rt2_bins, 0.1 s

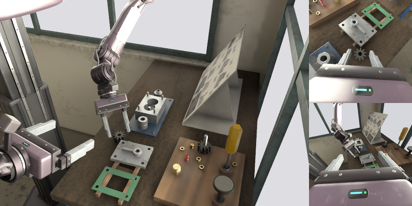R 385 -147 1059, -8 95 -29, 100 8 -3, 110. L 313 79 858, 56 -34 -75, -52 -85 0, 56. Base. Camera 788 -380 1463, -46 66 -60, 82 58 0

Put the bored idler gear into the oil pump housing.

0 128 128 128 128 128 128 0 129 128 126 128 128 128 125 128 128 128
